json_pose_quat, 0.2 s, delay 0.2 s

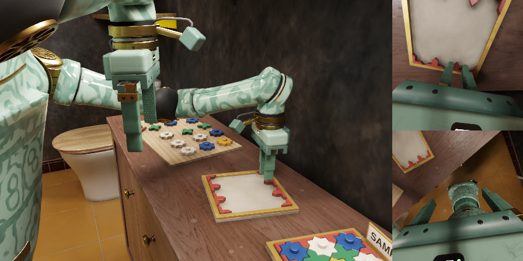R 412 3 1000, 0 0 -100, 0 -100 0, 110. L 649 233 795, 0 0 -100, -18 98 0, 22. Base. Camera 515 -450 1169, -5 93 -36, 100 4 -3
{"right": {"position": [0.412, 0.003, 1.000], "rotation": [0.000, -1.000, 0.000, 0.001], "gripper": 0.110}, "left": {"position": [0.649, 0.233, 0.795], "rotation": [0.001, -0.092, 0.996, 0.001], "gripper": 0.022}, "base": [0.000, 0.000, 0.000]}

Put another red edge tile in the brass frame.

{"left": {"position": [0.610, 0.272, 0.818], "rotation": [-0.002, -0.110, 0.994, 0.004]}}
